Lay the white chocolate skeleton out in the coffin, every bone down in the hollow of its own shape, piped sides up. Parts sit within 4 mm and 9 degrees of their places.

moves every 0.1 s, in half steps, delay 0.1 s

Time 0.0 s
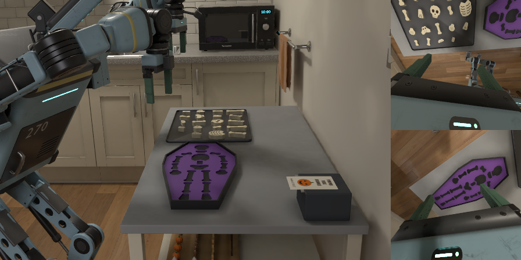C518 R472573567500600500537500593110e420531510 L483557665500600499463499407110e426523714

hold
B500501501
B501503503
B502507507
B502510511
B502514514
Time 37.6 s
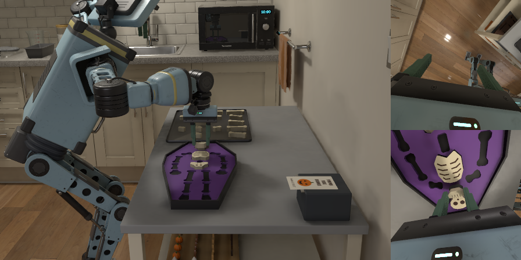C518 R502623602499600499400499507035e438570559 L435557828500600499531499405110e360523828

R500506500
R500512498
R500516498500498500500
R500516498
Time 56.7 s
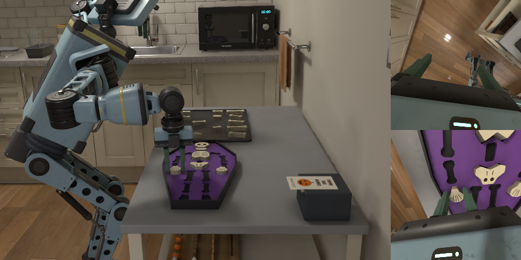C518 R482628560501600501600499507033e404577558 L435557828500600499531499405110e360522828

R500504500
hold
hold
R500502500500500500510
R500502500500500500504
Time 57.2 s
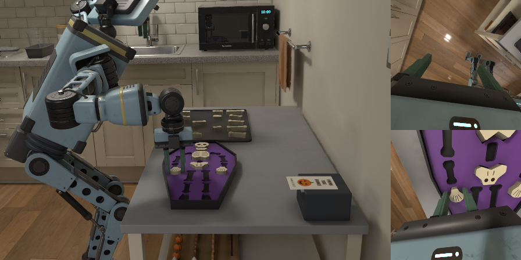C518 R482629560501600501600499507039e404577558 L435557828500600499531499405110e360522828

R500494500
R500480500
R501466510500510500500e502504500
R504456526500526500500e512502499
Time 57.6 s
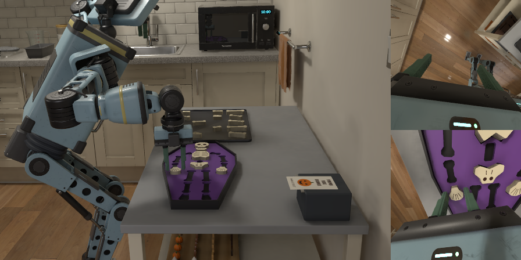C518 R482625561501600501600499504037e404577558 L435557827500600499531499405110e360522829

R509460551500542500500e516496497
R514472577500554502500e528496496
R517484595500558500500e536496496
R518494603500560500500e546496497
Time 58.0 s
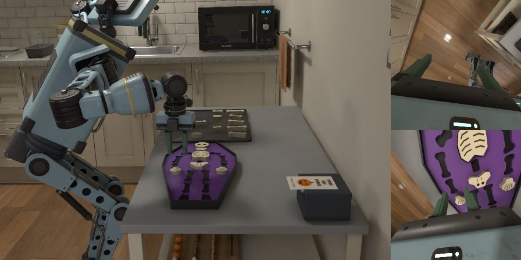C518 R485618576501600500595499469037e410576557 L435557828500600500531499405110e360522828

R518500603502562500500
R518500603502562500500
R518500605500560500500
R518500605500560500500
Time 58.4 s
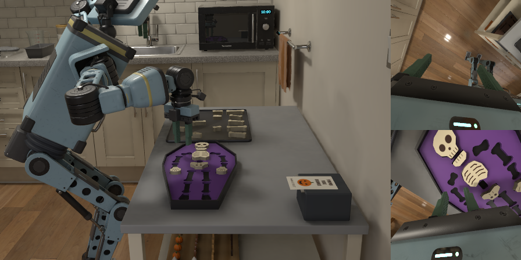C518 R488618599501600500572499430037e423573557 L435557827500600499531499405110e360522829

R518500603502562500500
R518500603502562500500
R518500605502560500500
R518500605502560500500
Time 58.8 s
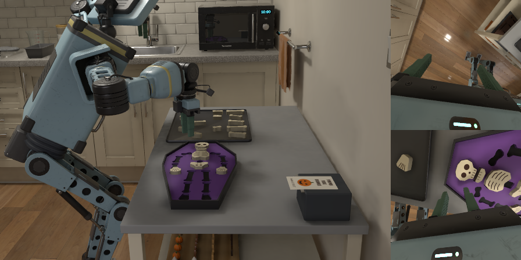C518 R492618621501600500534500406037e443567561 L435557827500600500531500405110e360522828

R518500603500562500500
R518502599500562500500
R515508589502560500500e583478553 Le500502500
R512516573502560498500e565480546
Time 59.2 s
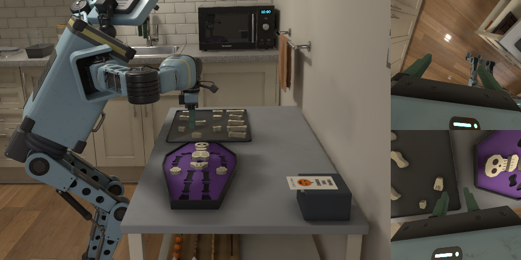C518 R496619643500600500490500401037e464563572 L435557828500600500531500405110e360522828

R509520551500556498500
R504524528502546500500
R503518512502532500500
hold
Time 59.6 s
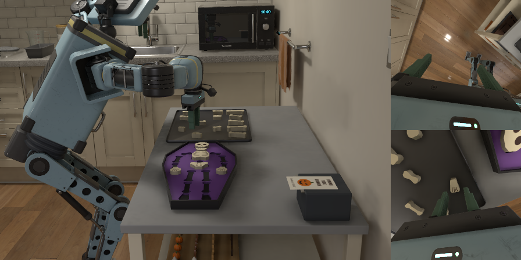C518 R497624650500600500457500410037e471562577 L435557828500600499531499405110e360522829

hold
hold
R500512500
R502522500
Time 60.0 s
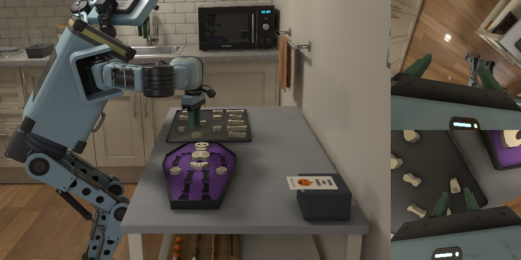C518 R497625650500600500456500410037e471563577 L435557828500600499531499405110e360522829

R502526500
R500524500
R500520500
R500514500
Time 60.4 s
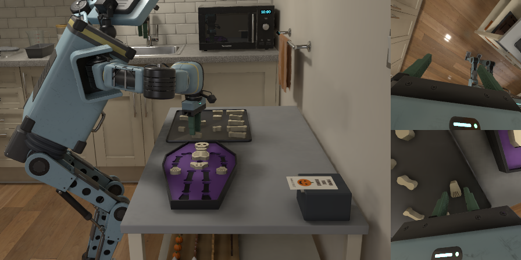C518 R497630650500600500456500410037e472564577 L435557828500600499531499405110e360522829

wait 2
R500500500
hold
R500500500500500500484
hold
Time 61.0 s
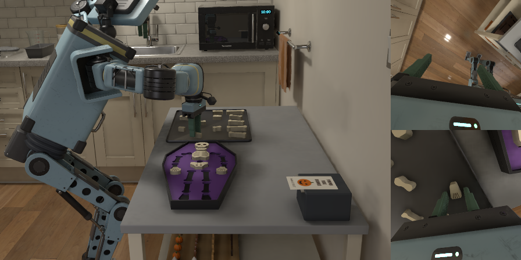C518 R497631650500600500456500410037e472565577 L435557828500600499531499405110e360522829

hold
hold
R500498500
R500486500
R500470496500498500500
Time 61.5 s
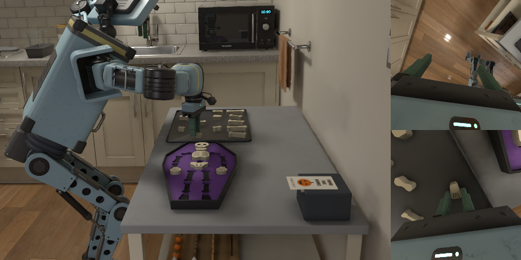C518 R497630650500600500456500410025e472565577 L435557828500600499531499405110e360522829

R499458482500488500500
R498452460500478500500
R496462430498468502500
R493478405498462502500
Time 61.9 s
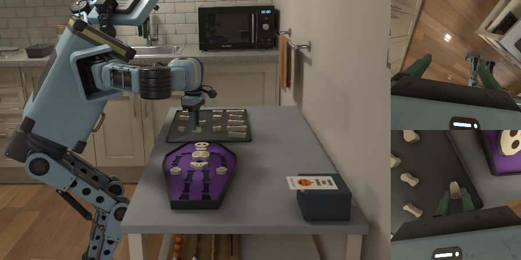C518 R497621644500600500467500406025e464564571 L435557828500600499531499405110e360522829

R492492391500460500500
R492498389500460500500
R492502389498460500500
R494502389498460500500e409526473
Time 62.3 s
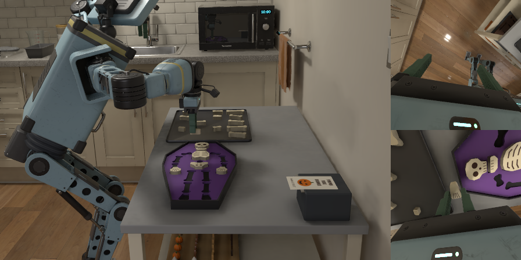C518 R495619621500600500496500400025e443568561 L435557827500600499531499405110e360522829

R492500389500460500500e415530481
R492500389500458500500e423526485
R494500389500458500500e432514490
R493502387498460502500e442516495
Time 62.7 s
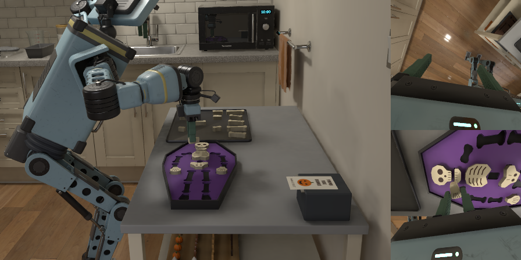C518 R494619597500600501526500403025e426573557 L435557827500600499531499405110e360523828

R492500389498460500500
R492500391498460500500
R492500389498458500500e468508500
R494500389500458500500e478508501
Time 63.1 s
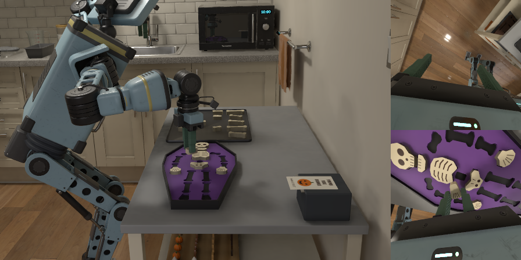C518 R493620573500600500553500415025e417575557 L435557828500600499531499405110e360523829

R494500389500460500500e484504501
R492500389498460500500e492496500
R494500389498458500500e504492498
R494500389500458500500e514494499
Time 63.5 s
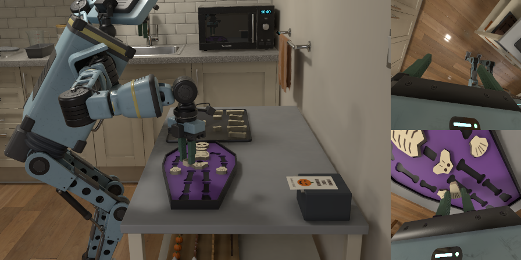C518 R491620549500600500576500435025e415575557 L435557828500600499531499405110e360523829

R494498391500460500500e520492499
R494502397498460500500e524488499
R497506410498458500500e528492502
R498510428498460500500
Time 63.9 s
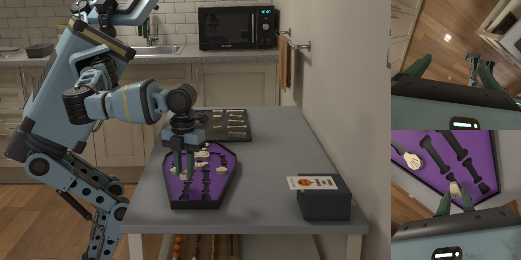C518 R490620526500600501592500460025e420573557 L435557827500600499531499405110e360522829

R501514452498466500500
R502516472498474500500
R501510488498484500500
hold
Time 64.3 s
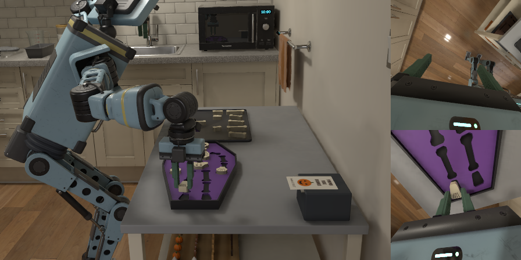C518 R489623517500600500598500482025e423572557 L435557828500600499531499405110e360522829

hold
hold
R502506500502502498500
R502514500
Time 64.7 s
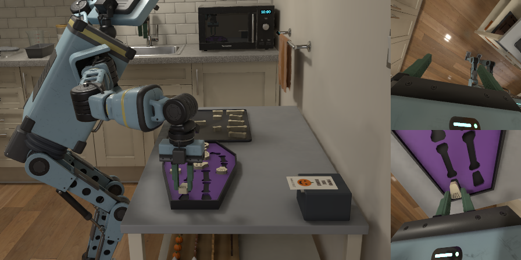C518 R490623517500600500598500483025e423572557 L435557828500600499531499405110e360522828

R502518500
R500516500
R500514500
R500514500
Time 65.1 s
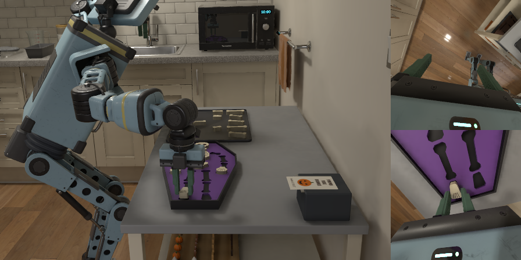C518 R490626517501600501598499482025e423572557 L435557828500600499531499405110e360522828

R500512500
R500508500
hold
hold
R500502500502502500510
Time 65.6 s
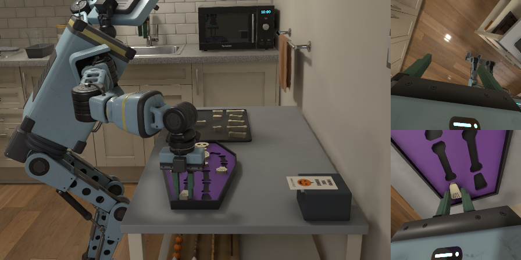C518 R490628517501600500598499482025e423572557 L435557828500600499531499405110e360522828

R500502500502502500505
R500502500500500500500
hold
hold
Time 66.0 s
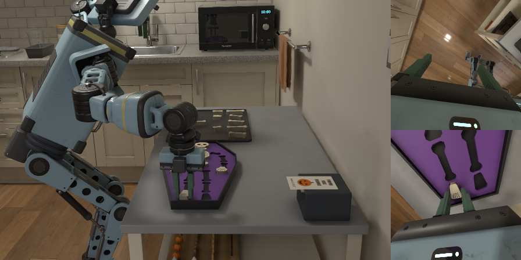C518 R490628517501600501598499482025e423572557 L435557828500600499531499405110e360522829

hold
R500492500
R500478500
R501464512500504500500e494500500
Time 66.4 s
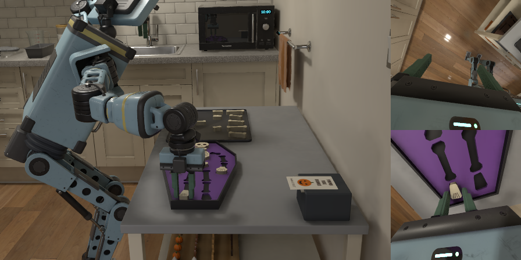C518 R490627516501600501598499482030e423572557 L435557828500600499531499405110e360522828

R504456530500512500500e488504499
R509460557500518500500e482508499
R515474583500522500500
R518488601500524500500
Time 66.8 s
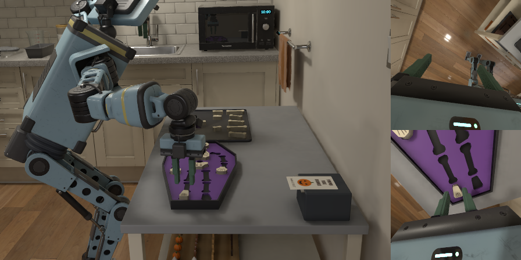C518 R491619525501600501596499472030e419573557 L435557828500600499531499405110e360523828

R518496609500526500500
R518500611502526500500e496504500
R518502611502526500500e506506500
R518502611502526500500e514502501
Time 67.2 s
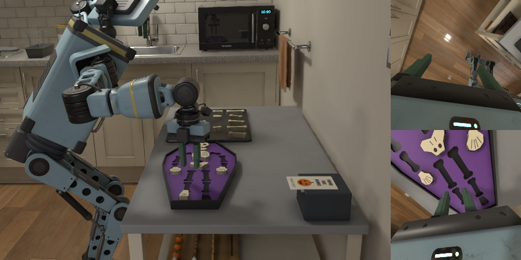C518 R494618546501600500590499457030e417573557 L435557828500600499531499405110e360523828

R520500611502524500500e520502501
R520500609502524500500
R520500609500526500500
R518500611500526500500
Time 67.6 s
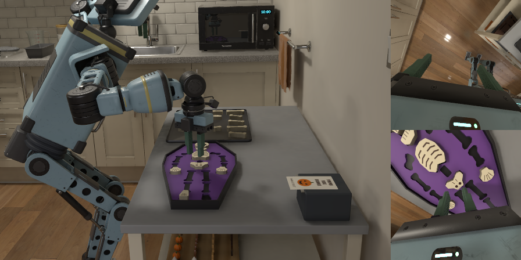C518 R499618572501600500579499439030e423573557 L435557828500600499531499405110e360523828

R518500611502526500500
R518500609502526500500
R518500609502526500500
R518500609502524500500
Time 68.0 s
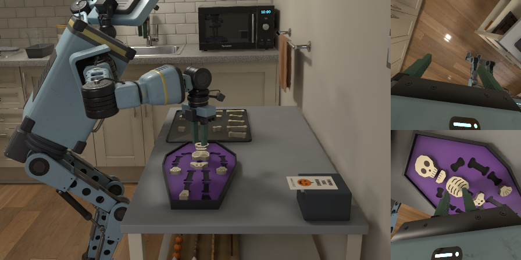C518 R502618593501600500568499426030e432570558 L435557828500600499531499405110e360523828

R520500609502524500500
R520500609500526500500
R518500609500526500500
R518500609500526500500e586478545 Le498500500
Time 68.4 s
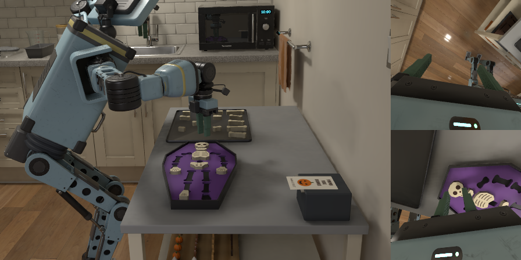C518 R506618620501600500551499414030e454566565 L435557827500600500531500405110e360522828

R518500609502526500500e585474553
R520498607502526498500e583476559
R518500609500526500500e582480567
R518500609500524500500
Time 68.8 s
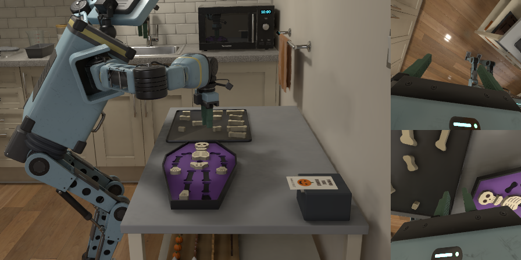C518 R510618643501600500533500406030e472561578 L435557828500600500531499405110e360522828

R518500609500524500500
R518500609502526500500
R518500609502526498500e563488590
R518500609500526498500e555486595
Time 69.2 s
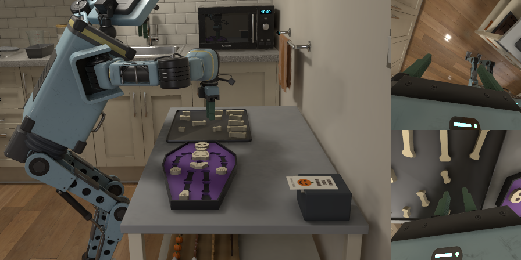C518 R513618667500600500515500401030e488558597 L435557828500600500531500405110e360522828

R518498609500526500500e548488599
R518500607502524500500e538494596
R518502605502524500500
R517506595500524498500
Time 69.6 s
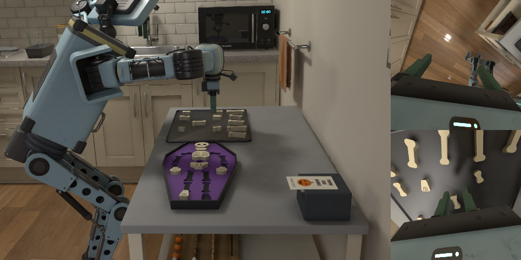C518 R517618690500600500496500400030e497557619 L435557828500600500531500405110e360522828

R513514581500526498500
R509522557502524498500
R504524532502518500500
R503518514500512500500
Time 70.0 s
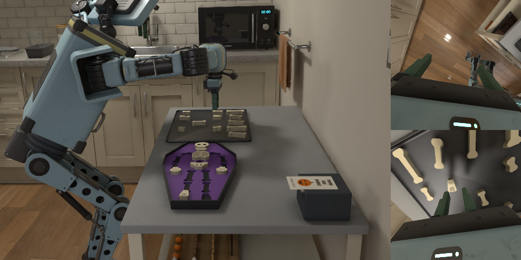C518 R519622706500600500478500402030e499559632 L435557828500600499531499405110e360522828

hold
hold
R500500498
hold
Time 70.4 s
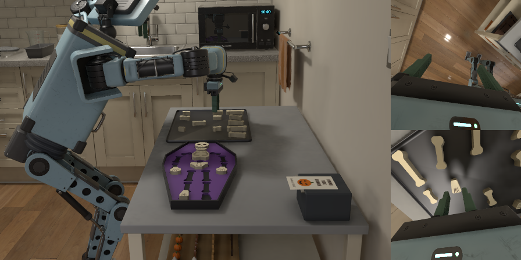C518 R520623707500600499474499403030e499559633 L435557828500600499531499405110e360522828

hold
R500512500500500500505
R498524500500498500500
R498528498
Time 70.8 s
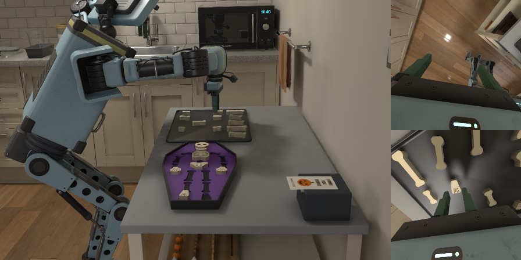C518 R519625707500600500475500403035e499561633 L435557828500600499531499405110e360522828

R500526498
R500520500
R500514500
R500506500
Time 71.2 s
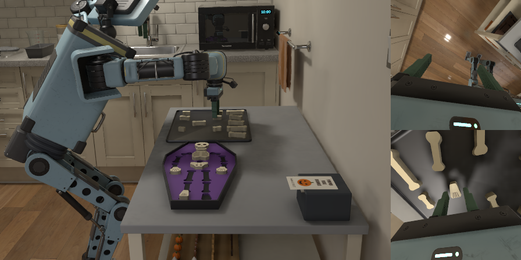C518 R519630707500600500476500403035e500563633 L435557828500600499531499405110e360522828

hold
R500500500
hold
R500500500500500500486
hold
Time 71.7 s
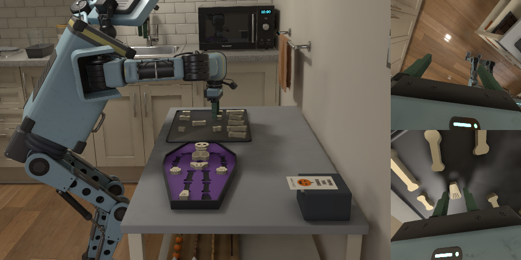C518 R519631707500600500475500403033e500563633 L435557828500600499531499405110e360522828

hold
hold
R500498500
R500486500
R500470498500498500500
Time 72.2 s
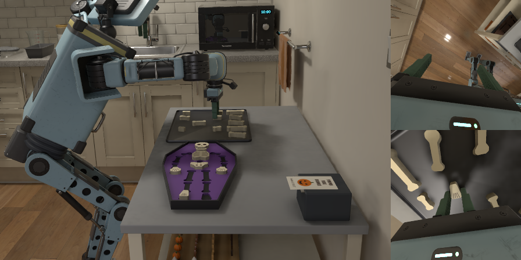C518 R519630707500600499475500403025e500563633 L435557828500600499531499405110e360522828

R499456482500492500500
R496452462500484500500e492470459
R494462432500476500500e486472431
R491478407500472502500
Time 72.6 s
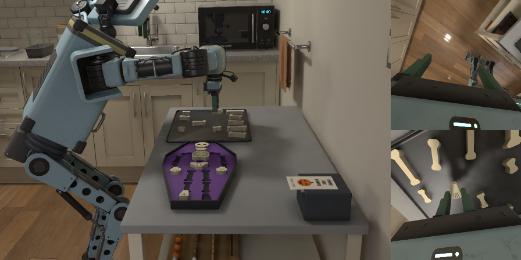C518 R519620698501600500486500401025e498557624 L435557828500600499531499405110e360522828

R490492393500472502500
R492496391500472502500
R490500389500472500500
R490500389500472500500
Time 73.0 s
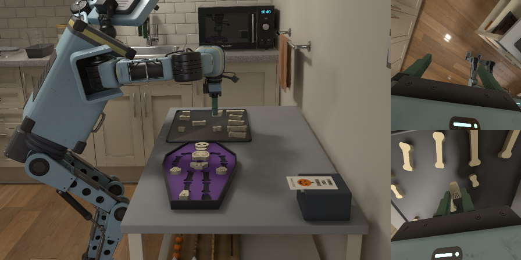C518 R517619678500600500505500400025e493558607 L435557827500600499531499405110e360523828

R490500389498472500500
R492500391498472502500e443504417
R490500391500472502500
R490500391500472500500
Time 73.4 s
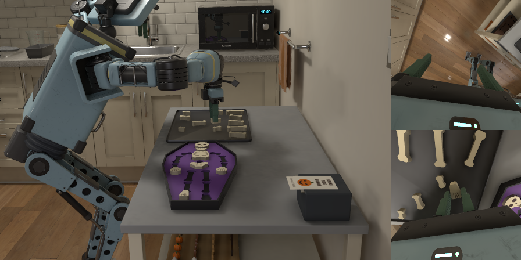C518 R515619651500600500528500404025e477560583 L435557828500600499531499405110e360522828

R490502391498470500500
R490500391498470500500
R490500391500472502500
R492500391500472502500
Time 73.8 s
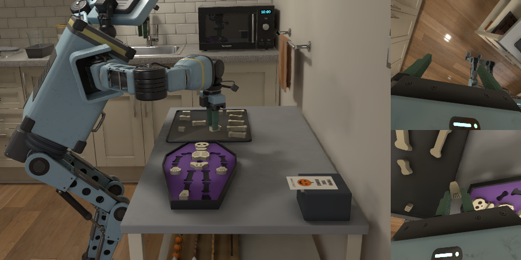C518 R513619631500600500546500411025e465563572 L435557828500600499531499405110e360522829

R492500389500472500500
R490500389500470500500
R490500391498470500500
R490500391498472500500e439516480
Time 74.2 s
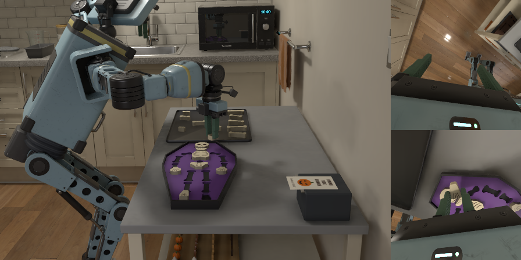C518 R511619604500600501566500425025e446567562 L435557827500600499531499405110e360522829

R490500391500472500500e445518485
R492500391500472500500e449514487
R490500389498470500500e458514492
R490502389498470500500
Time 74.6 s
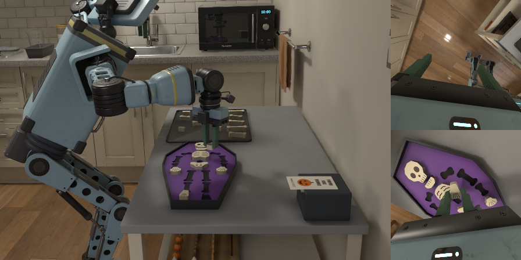C518 R510619583500600501579500438025e437569559 L435556827500600500531499405110e360523828

R490502391500472500500
R490500391500472502500
R492498391498470500500
R492500391498470500500
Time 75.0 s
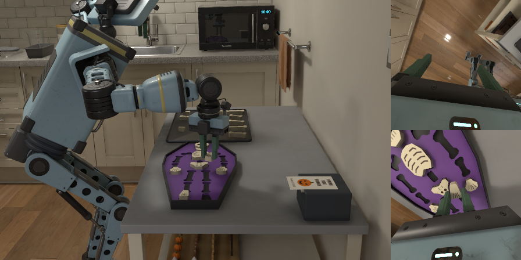C518 R508619557500600501591501459025e430571558 L435557828500600499531499405110e360522828

R490500389498472500500e504504502
R490500391500472500500
R492500393500470500500
R494502397498470500500
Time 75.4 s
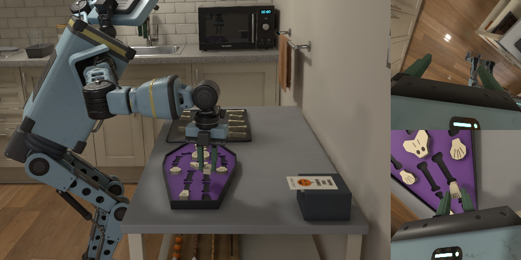C518 R506619533500600501598501479025e433570558 L435557827500600499531499405110e360522828

R495506412498470500500
R496510428498472500500
R499514452498476500500
R500516472498482500500
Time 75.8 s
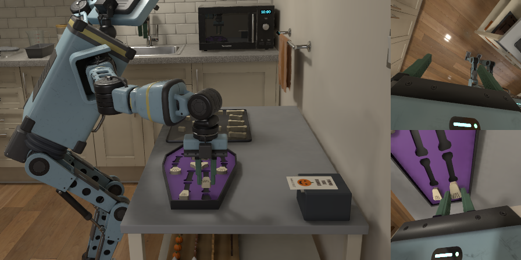C518 R504621518499600501600501497025e439569560 L435557828500600499531499405110e360522828

R501510488498488500500
hold
hold
R502500500
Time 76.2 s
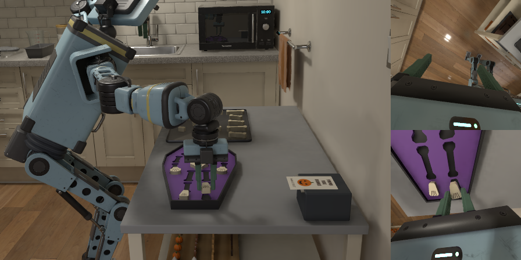C518 R504623516499600500600501505025e441568560 L435557828500600499531499405110e360522828

hold
hold
R500508500502502498500
R500514500502504498500
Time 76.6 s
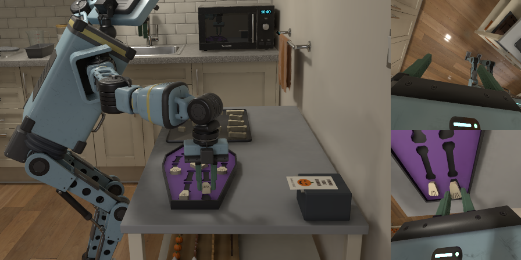C518 R505623516500600500600500504025e442568560 L435557828500600499531499405110e360522828

R500518498502504498500
R500516500
R500516500500502500500
R500514500
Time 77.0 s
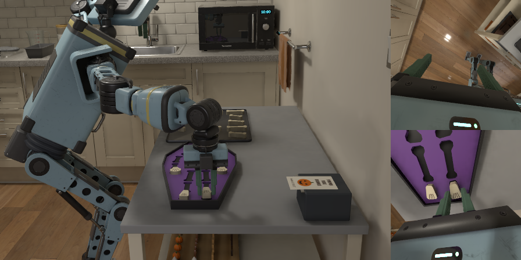C518 R505627515501600502600499502025e442568560 L435557828500600499531499405110e360522828

R500510500
R500508500
hold
hold
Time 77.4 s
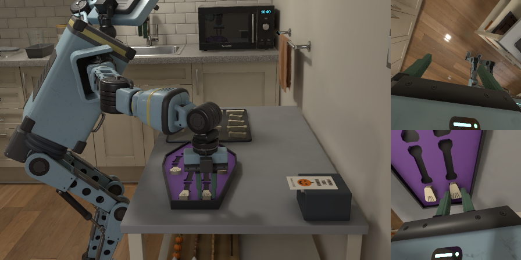C518 R505629515501600501600499501025e442569560 L435557828500600499531499405110e360522828

hold
R500502500500500500510
R500502500500500500505
hold
hold
